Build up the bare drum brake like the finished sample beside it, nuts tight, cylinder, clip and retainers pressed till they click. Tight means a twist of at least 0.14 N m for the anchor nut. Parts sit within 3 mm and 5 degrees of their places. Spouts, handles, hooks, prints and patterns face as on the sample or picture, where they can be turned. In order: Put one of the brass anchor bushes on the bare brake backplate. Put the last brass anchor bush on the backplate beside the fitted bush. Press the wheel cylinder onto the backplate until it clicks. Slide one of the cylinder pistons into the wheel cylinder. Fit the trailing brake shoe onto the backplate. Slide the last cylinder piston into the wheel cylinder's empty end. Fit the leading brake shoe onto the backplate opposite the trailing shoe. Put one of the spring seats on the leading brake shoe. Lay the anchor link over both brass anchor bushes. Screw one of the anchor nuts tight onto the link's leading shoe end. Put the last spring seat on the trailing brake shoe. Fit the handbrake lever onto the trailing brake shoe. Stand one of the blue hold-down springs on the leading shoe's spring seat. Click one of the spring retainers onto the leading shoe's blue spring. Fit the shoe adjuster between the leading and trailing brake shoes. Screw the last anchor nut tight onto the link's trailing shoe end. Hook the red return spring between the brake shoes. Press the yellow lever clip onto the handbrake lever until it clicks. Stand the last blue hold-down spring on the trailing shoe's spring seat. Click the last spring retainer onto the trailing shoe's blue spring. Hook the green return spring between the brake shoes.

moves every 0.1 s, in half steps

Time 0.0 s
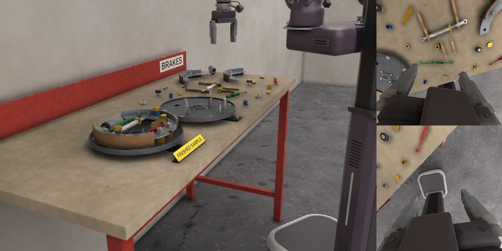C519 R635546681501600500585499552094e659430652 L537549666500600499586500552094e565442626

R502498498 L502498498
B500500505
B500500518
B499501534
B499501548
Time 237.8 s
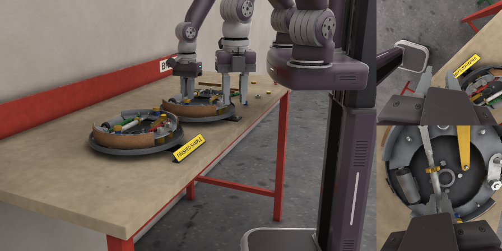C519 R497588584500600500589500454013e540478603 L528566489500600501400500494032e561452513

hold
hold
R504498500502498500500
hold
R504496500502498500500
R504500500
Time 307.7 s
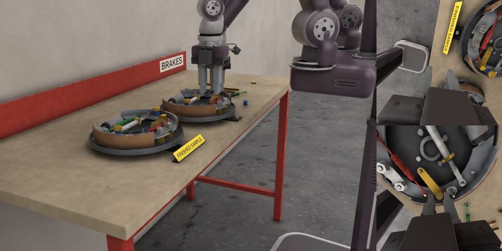C519 R526586605501600500436500577021e575479605 L514566517500600501410500543032e555451522

R504498502500498502500
R502498500
hold
hold
R502502500
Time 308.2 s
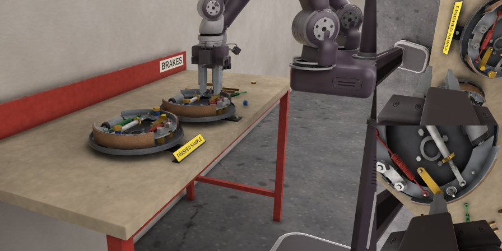C519 R526586605500600500435500576000e576479605 L514566517500600501410500543032e555451522

R504506500
R504508500
R502508500
R502508500
R504508500
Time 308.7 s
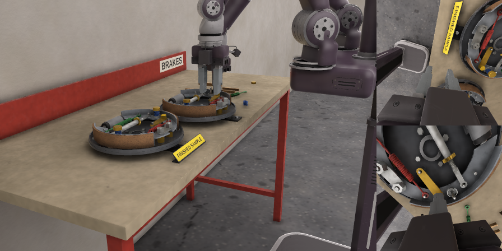C519 R526588605500600500435500576000e575480605 L514566517500600501410500543032e555451522

R504512502
R504516502
R504520502
R504524502
R504528502
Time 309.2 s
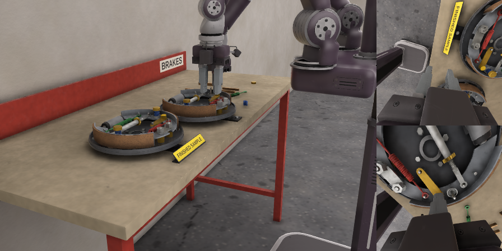C519 R526588605500600500435499576000e575481605 L515566517500600501410500543032e554452522

R504532502
hold
hold
hold
R504498502500500500500
R510468503
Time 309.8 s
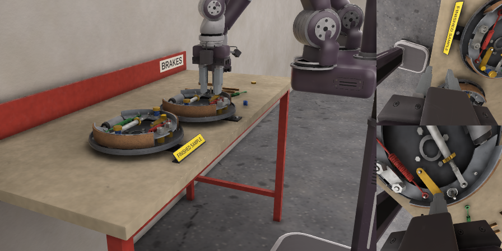C519 R526588605500600501435499576000e575481605 L515566517500600501410500543032e555452522

R531456511500496502500
R560468522500492502540
R582498530500490500500
R589522535500490500500
R585530534500490498500
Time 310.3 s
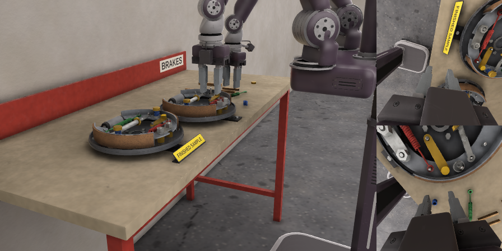C519 R542584610499600500430499571040e584471608 L515566517500600501410500543032e555451522

R578530530500490498500
R558526522500492500500
R537520514
R518512506
R506504501500500498500
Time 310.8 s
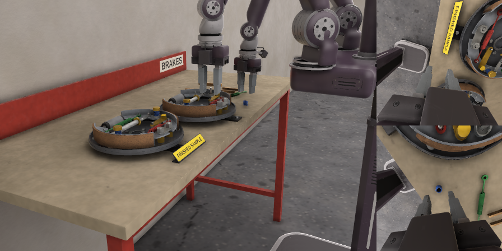C519 R555591615499600500426500567040e587471612 L514566517500600501410500543032e555452522

hold
hold
R502514500500500500494
R500530498
R500536498
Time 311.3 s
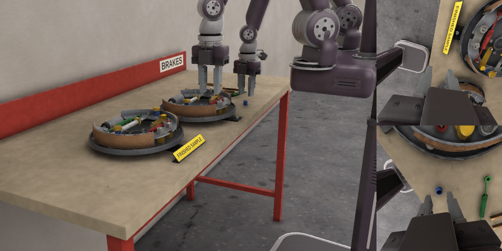C519 R555594615500600500426500567034e584473612 L514566517500600501410500543032e555452522

R500534498
R502524498
R502514500
R502506500
hold
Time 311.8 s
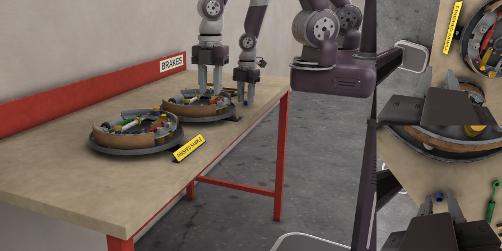C519 R555600614500600500426500567034e581478612 L514566517500600501410500543032e555452522

hold
R502500502502500500466
hold
R502498500
hold
hold
